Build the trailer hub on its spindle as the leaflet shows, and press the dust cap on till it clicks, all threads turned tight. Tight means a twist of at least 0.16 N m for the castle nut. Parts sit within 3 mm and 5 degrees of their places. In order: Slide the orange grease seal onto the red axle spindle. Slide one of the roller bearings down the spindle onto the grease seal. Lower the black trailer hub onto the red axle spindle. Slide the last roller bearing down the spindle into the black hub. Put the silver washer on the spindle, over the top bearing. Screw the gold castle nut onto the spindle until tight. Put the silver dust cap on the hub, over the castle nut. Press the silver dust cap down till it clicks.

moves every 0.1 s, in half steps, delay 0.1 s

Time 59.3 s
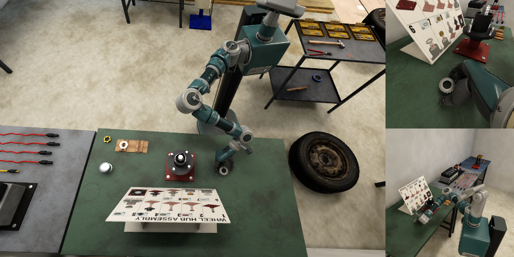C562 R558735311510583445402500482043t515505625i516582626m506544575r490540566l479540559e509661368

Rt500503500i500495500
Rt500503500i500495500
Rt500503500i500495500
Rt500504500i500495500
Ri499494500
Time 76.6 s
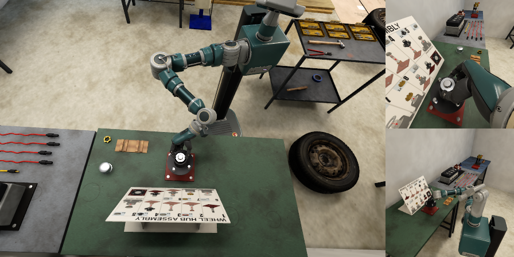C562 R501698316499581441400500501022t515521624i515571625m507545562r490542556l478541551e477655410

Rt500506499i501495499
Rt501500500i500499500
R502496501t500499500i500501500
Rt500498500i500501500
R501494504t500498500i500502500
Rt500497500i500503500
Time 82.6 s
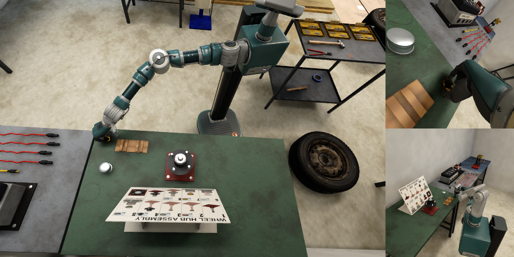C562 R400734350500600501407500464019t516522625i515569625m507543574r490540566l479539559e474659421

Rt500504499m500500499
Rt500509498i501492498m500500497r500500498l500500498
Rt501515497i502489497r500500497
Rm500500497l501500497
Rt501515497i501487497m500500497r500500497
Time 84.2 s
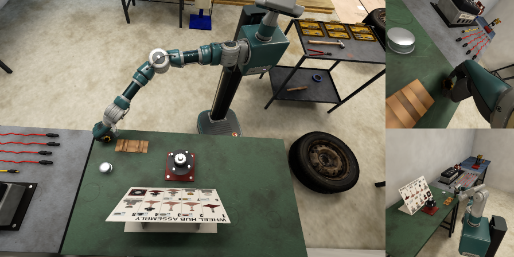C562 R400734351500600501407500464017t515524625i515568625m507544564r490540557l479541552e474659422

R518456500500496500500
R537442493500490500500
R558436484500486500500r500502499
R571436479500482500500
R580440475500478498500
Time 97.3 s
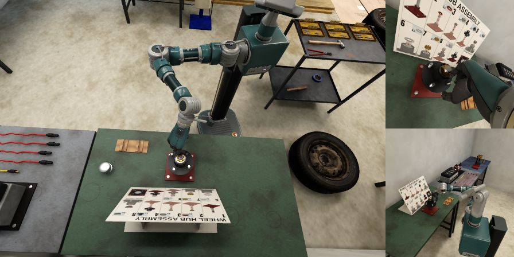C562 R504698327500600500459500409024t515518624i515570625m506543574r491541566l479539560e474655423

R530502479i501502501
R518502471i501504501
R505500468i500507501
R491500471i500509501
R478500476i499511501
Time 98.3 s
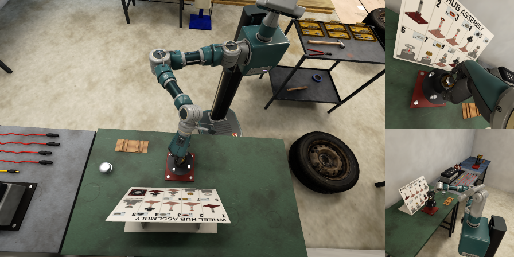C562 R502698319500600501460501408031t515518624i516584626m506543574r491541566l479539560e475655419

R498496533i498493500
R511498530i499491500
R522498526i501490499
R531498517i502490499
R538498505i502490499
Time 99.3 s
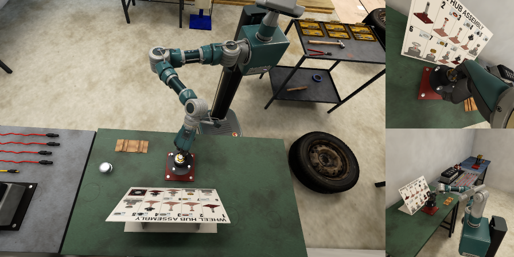C562 R509698323500600500460500408022t515518624i516567624m506543574r491541566l479539560e475655417

R486500456i499510502
R466500469i498511502
R454498488i498509501
R467496501i499502500
R490498500i500499499
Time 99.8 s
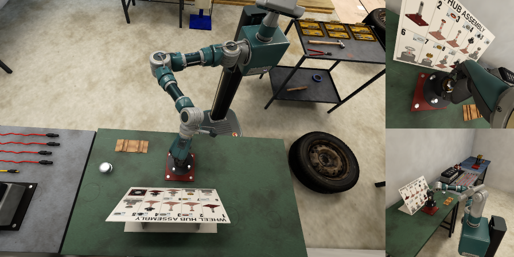C562 R502698315500600501460501408028t515518624i515578626m506543574r491541566l479539560e476655415

R501500498498500500500
Ri500498500
Ri500499500
R501498504
Rt500501500
hold
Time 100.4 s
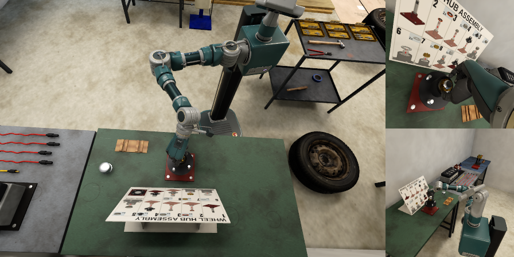C562 R502698315500600500460500408027t515518625i515576625m506543574r491541566l479539560e476655414

hold
R501498504500514500500
R501498504500526500500
R502498501500532500500
R503498503500532500500
R501498504500532500500
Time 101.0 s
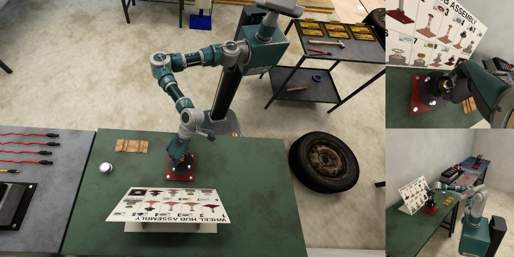C562 R501698315500600500441500419026t515518625i515576625m506543574r491541566l479539560e477656411

R503500503500532500500
R503500503500534500500
R501498504500530500500
R500498502500518500500
hold
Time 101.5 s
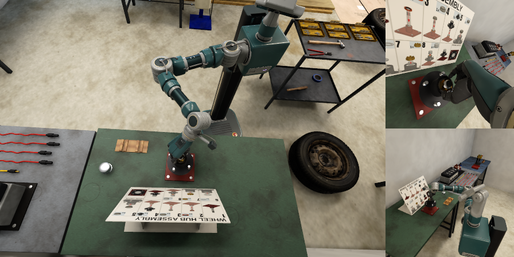C562 R501698315501600500422500437026t515518625i515576625m506543574r491541566l479539560e479656405

R503498503500502502500
hold
hold
R500498502t500503500i500497500
Rt500505500i500495500
Rt500505500
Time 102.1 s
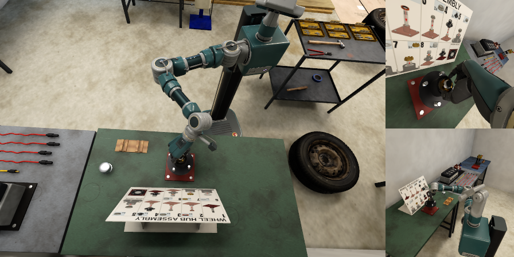C562 R501698315500600500422500438025t515519625i515575625m506543574r491541566l479539560e479656405

Rt500505500i500495500
Rt500499500i500495500
Rt500499500i500495500
Ri500495500
Rt500506499i500496499
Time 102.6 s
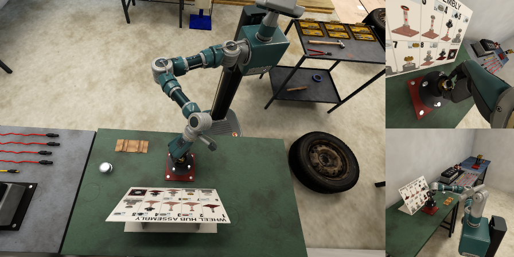C562 R501698315500600500422500438019t515521625i515567626m506543574r491541566l479539560e479656405

Rt501516496i502487496m500500498r500500498l500501498
Rt502525493i503479492m500500497r500500497l500500497
Rt502527492i504476491m500500497l501500497
Ri504476491m500500497r499500497l501500497
Rm500500497r499500497
Rm500500497l500500498
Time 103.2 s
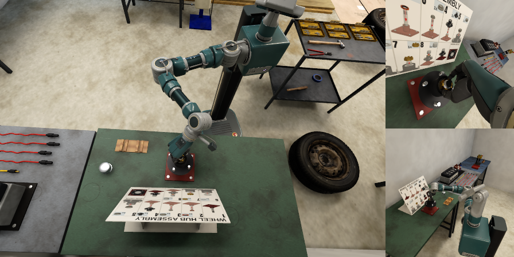C562 R501698315500600500422500438016t515523624i517566625m506543570r490540562l479539556e479656405

Rm500500497r500500497l500500498
R502498501500504500500
R502498501500528498500t503526492m500500497r500501497l500501498e507496478
R503498503500554498500
R503498503500568500500m500500497r500501498l500501498
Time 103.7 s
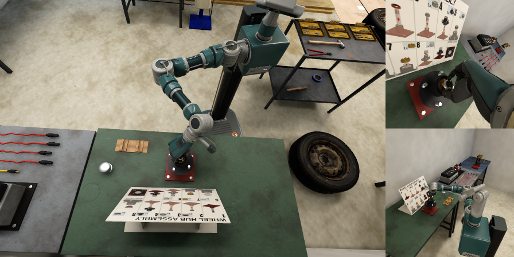C562 R501698316501600500411501454016t514524624i517566625m506543566r490541558l479540553e481656400

R503498503502570500500
R503498503502568500500
R503500503502566500500t506526492m500501498r500501499l500501499
R505500503502564500500e529472456
R505500505502562500500t510526493
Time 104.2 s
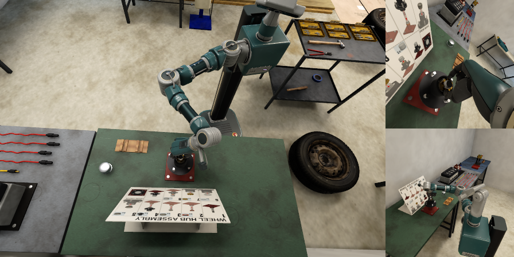C562 R501698315501600500401501514016t510524624i518566625m506544563r490542556l478541551e489655387

R505500505500562500500e533424466
R505502505500566500500t513525493m500501500r499501499l500501500e539434464
R505500505500562498500e535458467
R505500503501546498500e527476477
R503498503500486500500t518525492e493508506
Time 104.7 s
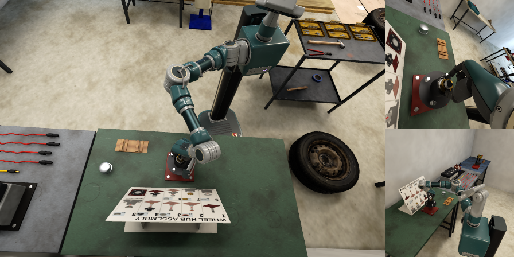C562 R501698316500600500421500562015t506525623i520566625m506545563r489543556l478542551e497641379

R503498503
Rt520525492
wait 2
R502498501t512517496i499483495
R502496501t503504499i499496499
Rt500499500i500501500
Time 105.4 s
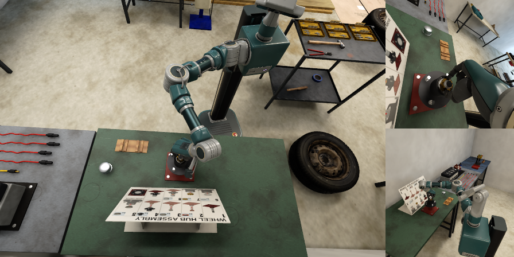C562 R501698316499600499414500550017t509524624i518567625m506545563r489543556l478542551e495643381

R503494503t500499500i501501500
Rt501498500i501501500
R503492503t501498500i501501500
R501482504t502492500i499507500m500499503r500499502l500499501e504486499
R499468502t503489501i498515500m500499506r501497503l501498505e506472501
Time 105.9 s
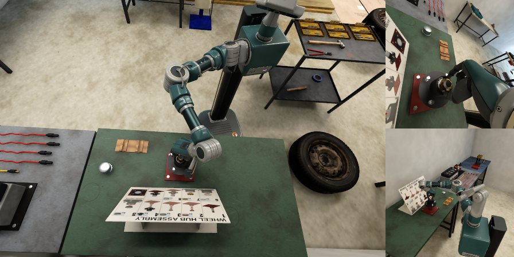C562 R501696316499600499414500551023t510520624i520571626m506545563r489543556l478542551e495641381

R486456503496500501500t504485501i497519500r500498506l500499503e498472511
R466454506493498504500t503483500i497519499m500500506r500499504l501498505e489478521
R432470510489496505500i498511500m500500506r500500503l500500503
R408488511487494505500t501493500m500499505r500500502
R396506512483492508500t501498500i499501500r500500502l501500502
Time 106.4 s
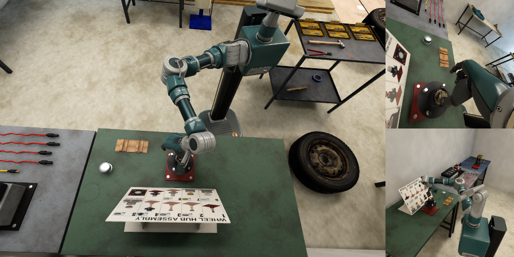C562 R488687316497600492413501549054t514500624i516594626m506544573r490540562l478540557e490638389

R396514512480492511500r500500502l501500502
R396520512480492511500m500500501r500500502
R396524512478492509500r500500502l500500501
R396526512476492510500r500500502l500499501
R398528512476492512500
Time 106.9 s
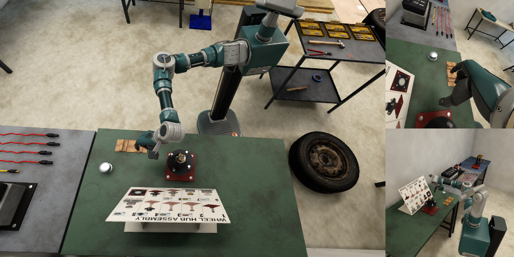C562 R459693318491596473409503541054t515500624i515594625m506543574r490540565l478540559e480649405

R398530512476490512500
R398532512476490510500
R398534512478492509500
R398536512478492511500
R400540511478492511500
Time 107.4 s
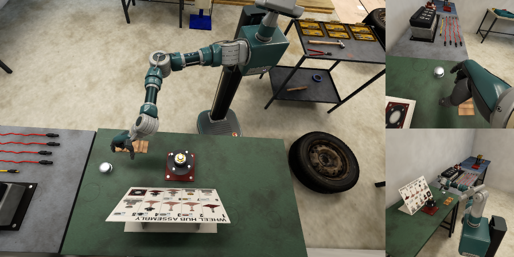C562 R431702319486587454406502533054t515500624i515594625m506543574r490540566l478539560e475658417

R404544512479494509500
R414548510483494506500
R430548508485496506500
R456542506489498505500
R482532504
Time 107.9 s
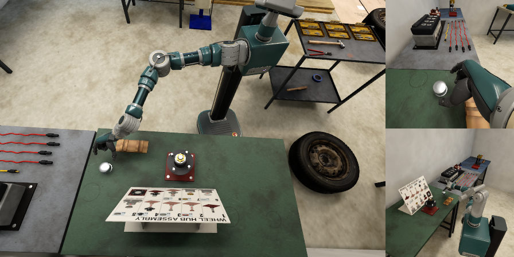C562 R410714321484579441404501528054t515500624i515594625m506543574r490540566l478539560e475659418

R497518503499500502500
hold
hold
hold
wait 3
R507500504
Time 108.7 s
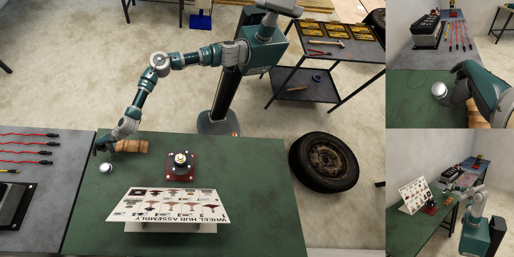C562 R409717320483579441404500527054t515500624i515594625m506543574r490540566l478539560e475659417

hold
hold
hold
R498506492t500505500i500495500
R495516481498500500500
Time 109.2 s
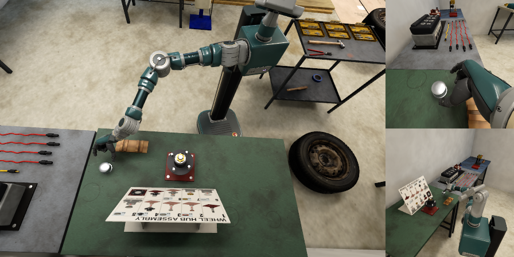C562 R409718320483579441404500528053t515501624i515593625m506543574r490540566l478539560e476658416

R495524470t500505500i500495500
R495530470t500505500i500495500
R497530478t500505500i500495500
R499528488i500495500
R501524498t500504500i500495500
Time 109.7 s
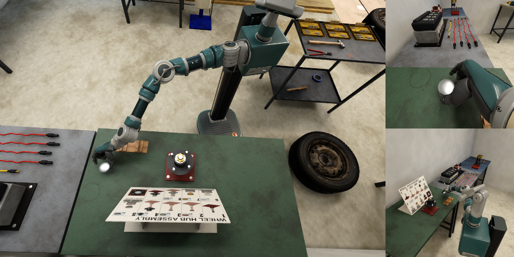C562 R407727312484578440404501527041t515508624i515585625m506543574r490540566l478539560e481657401

R502522501t500504500i500495500
R505512503t500504500i500495500
R505502505t500504500i500495500e500522502
Ri500495500e496524509
Rt500504500i500495500
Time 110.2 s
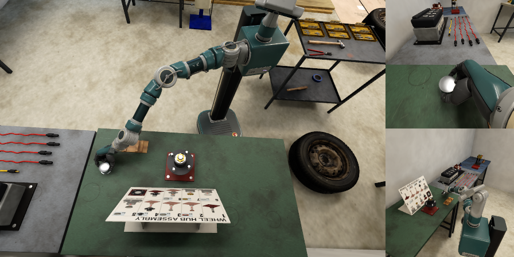C562 R407731312484579440404501527032t515513624i515577625m506543574r490540566l478539560e481660400

Rt500504500i500495500
hold
Rt501510499i501490498m500500497r500500498l501500498
Rt502517498i502484497r500500497
Ri502483496m500500497l501501497
Rt502519497i502482497m500500497r500500497
Ri502482496m500500497r500500497l501500497
Rt501519497m500500497l500500498
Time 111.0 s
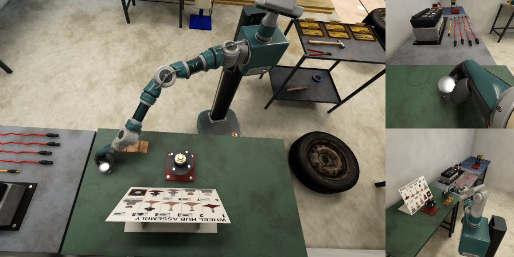C562 R407731312484579440404501527029t515515625i515575625m506544570r490540562l479540556e481660400

Rm500500497r500500497l500500498
Rm500500497l500500498
R503496505
R504494507m500500497r500501498l500501498
hold
R503496505
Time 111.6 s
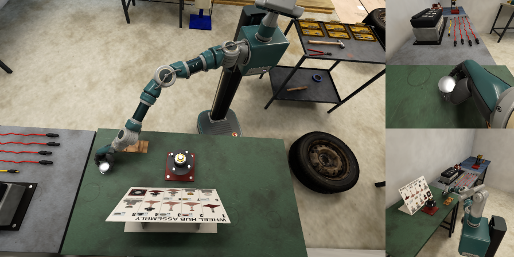C562 R407730312484579440404501527029t515515625i516575625m506544565r490540558l479540553e481660401

Rm500501498r500501498l500501499
hold
R505486505
R507470504r499502499
R520452506500498500500
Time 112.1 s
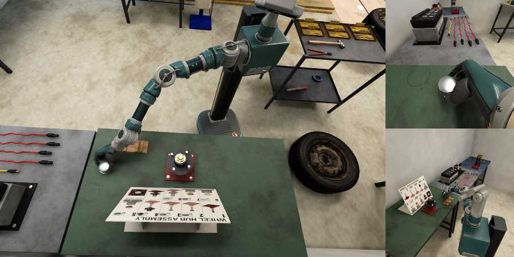C562 R407729312484579440404501527029t515515625i516575625m506545563r490542556l478542551e480659402

R545438506500494500500
R567432507500492500500
R584432507500492500500
R592436505500490500500
R598440506500488500500
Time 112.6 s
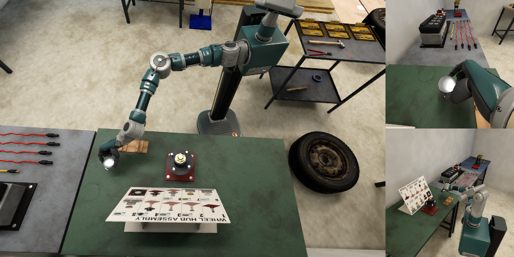C562 R422712313487579440402500522029t515515625i516574625m506545563r490543556l478542551e475658418

R600444505500488500500
R600446505500486500500e498512527
R602448505500486500500
R604452504500486500500
R604456504500486500500
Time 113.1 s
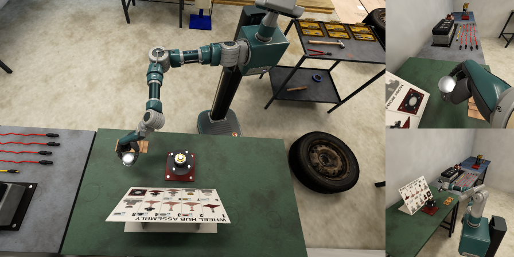C562 R448697315493578438401499511029t515515625i516574625m506545563r490543556l478542551e474660426

R604456504500486500500
R606458504502488500500
R608460503501488498500
R608462503501488498500
R608466505500488500500
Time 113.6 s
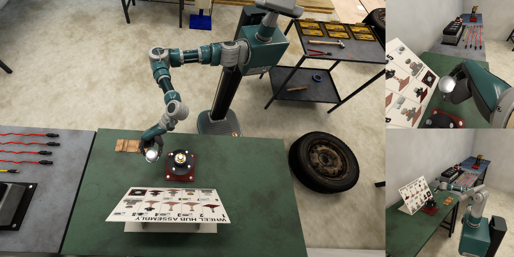C562 R476686316500579438400500500029t515515625i516574625m506545563r490543556l478542551e474658424

R606474504500490500500
R597486504500492500500
R577502504500492500500
R544518504
R517522504
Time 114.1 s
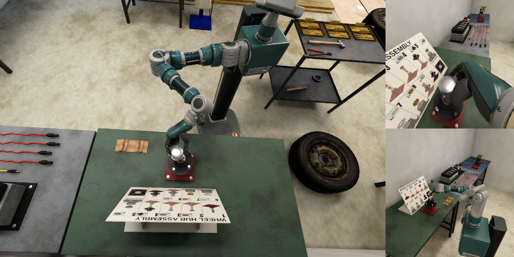C562 R500683316504578438400499492029t515515625i516574625m506545563r490543556l478542551e476656416

hold
hold
R502498501
hold
hold
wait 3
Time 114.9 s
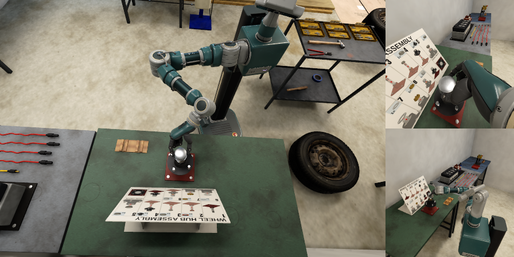C562 R501685316505579438400499492029t515515625i516574625m506545563r490543556l478542551e476656416

R499498502
hold
R500498502
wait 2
R502500501
R500502502500500498500
R500508502
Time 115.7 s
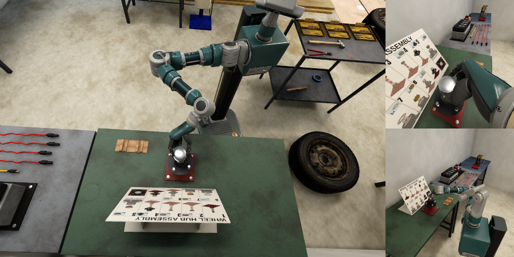C562 R501685316505579438400500492029t515515625i516574625m506545563r490543556l478542551e476656416

R500512502
R502516501
R502518501
R503522503t502519497l500500499
R503524503
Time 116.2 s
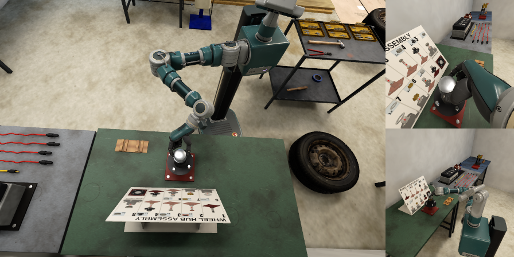C562 R501690316505578438400500492029t515515625i516574625m506545563r490543556l478542551e475656416

R501522504
R500520502
R500512502
hold
hold
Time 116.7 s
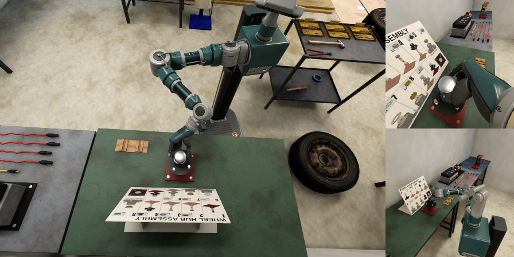C562 R501694316505578438400500492029t516515625i516574625m506545563r489543556l478542550e475656416

Rt501514498i500487498
R502502501t500505500i500496500
R502500501t500499500i500501500
Rt500499500i501501500
R500498502t500499500i500502500
R500494502502500500500t500499500i500502500
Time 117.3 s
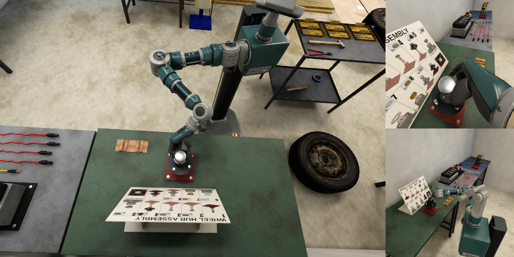C562 R501695316505578438400500492033t516512625i516576625m506545563r489543556l478542550e475657416

R502486501506500501500t500495500i500507500m500500502r500499501l500499501
R504476501513500501500i500507500m500499506r500499502l501497503
R508466500519500502500t500497500m500500507r500498506l500499504
R515462501523500503500t499500500i499502500m500500506r500499504l501499503
R529472501523500503500t499502500i499501500m500500506r500499507l501500506
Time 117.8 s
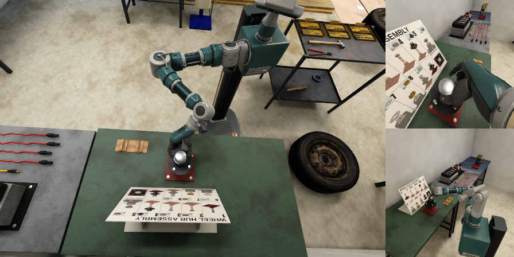C562 R501689316505585447400500492041t515508625i516583625m506544569r490541559l478540554e477655411

R539486501523500503500
R539494501519500502500t500501500r500499505
R529500501515500501500r500500502
R517508504508500500500m500500501l500500501
R509516504
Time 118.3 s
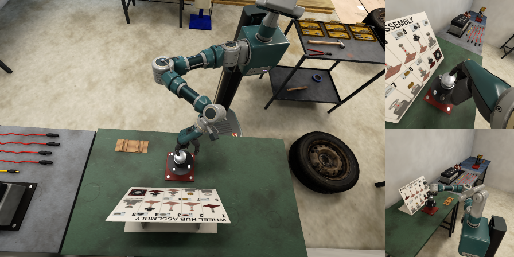C562 R509688316503593463400500492039t515510625i515584626m506544573r490541566l479539559e481653401

R505516503
R503516503
R502520501r500499500
R500524502
R500528500
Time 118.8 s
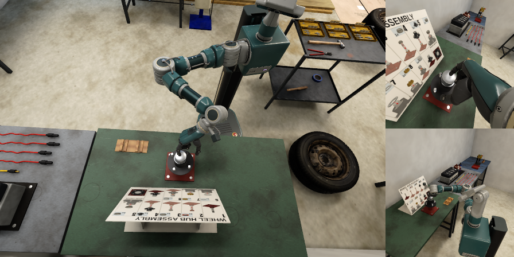C562 R510689317502592462400499492039t515510625i516585625m506544574r490540566l478539560e481653401

R500530500
R500530500
Ri497499501
R500530498
hold
Ri496499500
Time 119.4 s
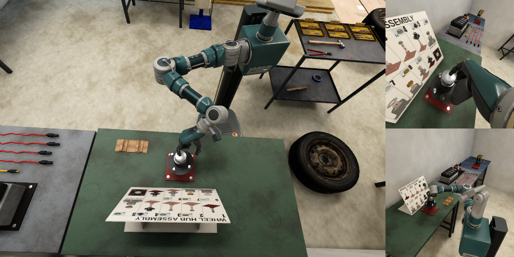C562 R510689317500592461400497492039t515510625i516584626m506544574r490540566l478539560e481653401

R500534498
R502536500
R502540500i496500500
hold
R500542500
hold
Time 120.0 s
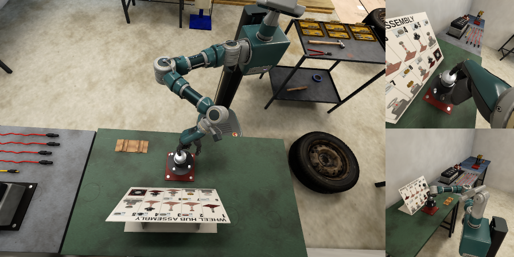C562 R510690317499592460400496492040t515510625i516585625m506544574r490540566l478539560e481653400

Ri495498501
R498540499
Ri495497501
R498544499
R498548500
R498550500i496497500
R498552499
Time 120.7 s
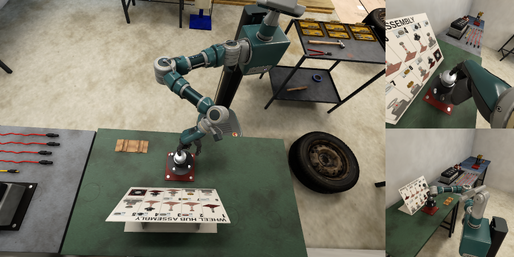C562 R510690317498591460400495492040t515509625i515585626m506544574r490540566l478539560e481653400

R498552499
Ri495496500
hold
Ri495495501
hold
R498554500i495494501
R496558499
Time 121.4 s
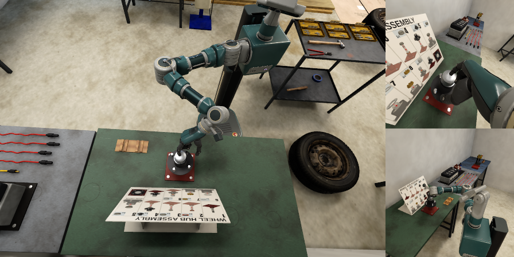C562 R511690317498591459400494492040t515509625i515585626m506544574r490540566l478539560e481653400

R496560499
R496562499i496493500
Ri496492500
hold
Ri495491500
